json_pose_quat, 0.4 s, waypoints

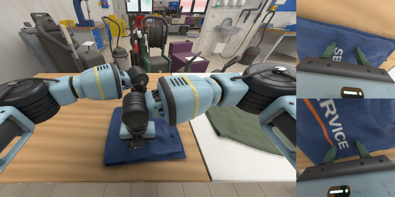R 391 34 32, -1 0 -100, 4 -100 0, 60. L 558 38 31, 0 -1 -100, 5 -100 1, 60. Base. Head 0 42. Camera 217 0 436, 74 0 -67, 0 -100 0
{"right": {"position": [0.391, 0.034, 0.032], "rotation": [0.001, -1.000, -0.022, 0.005], "gripper": 0.060}, "left": {"position": [0.558, 0.038, 0.031], "rotation": [0.005, 1.000, 0.027, -0.003], "gripper": 0.060}, "base": [0.000, 0.000, 0.000], "head": [-0.001, 0.733]}

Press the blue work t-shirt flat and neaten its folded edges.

{"right": {"position": [0.390, 0.034, 0.013], "rotation": [0.002, -1.000, -0.022, 0.004]}, "left": {"position": [0.558, 0.038, 0.013], "rotation": [0.004, 1.000, 0.027, -0.001]}}
